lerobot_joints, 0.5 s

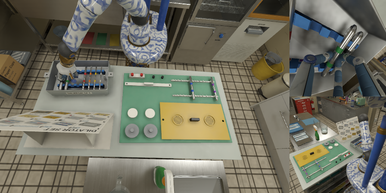R joints 22 39 -29 106 1 20 43, 392 -422 39, 2 -42 -91, 7 -90 42, 9, tips 0 -23 147, 7 4 144, -4 5 146. Torso joints 583. Base. Camera 811 1 732, -42 7 -91, -2 100 8
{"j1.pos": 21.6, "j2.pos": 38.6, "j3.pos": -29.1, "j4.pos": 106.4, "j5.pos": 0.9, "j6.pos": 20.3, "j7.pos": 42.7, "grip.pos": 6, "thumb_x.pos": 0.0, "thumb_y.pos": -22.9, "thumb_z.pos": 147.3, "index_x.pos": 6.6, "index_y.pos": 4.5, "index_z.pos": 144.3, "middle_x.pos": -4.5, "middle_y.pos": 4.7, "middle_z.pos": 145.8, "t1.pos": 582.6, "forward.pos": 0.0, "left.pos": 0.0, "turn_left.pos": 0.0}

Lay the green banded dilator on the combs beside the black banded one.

{"j1.pos": 21.2, "j2.pos": 39.3, "j3.pos": -29.4, "j4.pos": 106.4, "j5.pos": 0.7, "j6.pos": 19.7, "j7.pos": 43.0, "grip.pos": 0, "thumb_x.pos": 0.0, "thumb_y.pos": -9.8, "thumb_z.pos": 142.2, "index_x.pos": -3.4, "index_y.pos": -2.4, "index_z.pos": 138.3, "middle_x.pos": 7.6, "middle_y.pos": -4.2, "middle_z.pos": 137.8, "t1.pos": 582.7, "forward.pos": 0.1, "left.pos": 0.1, "turn_left.pos": 0.0}
